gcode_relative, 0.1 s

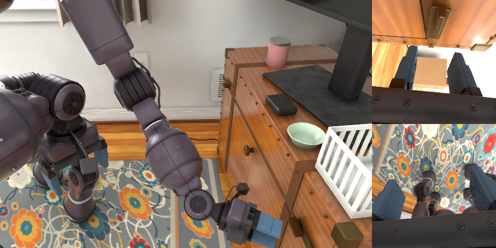R 537 56 602, 0 0 -100, 0 -100 0, 94. L 865 306 452, 94 34 -8, 13 -11 99, 45. Camera 987 -113 1027, -55 60 -58, 73 68 0

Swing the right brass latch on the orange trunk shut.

T1 G91 G1 X0.0 Y0.1 Z0.0
T2 G91 G1 X3.9 Y9.9 Z1.3 A0.3 B0.2 C0.0 S26.0
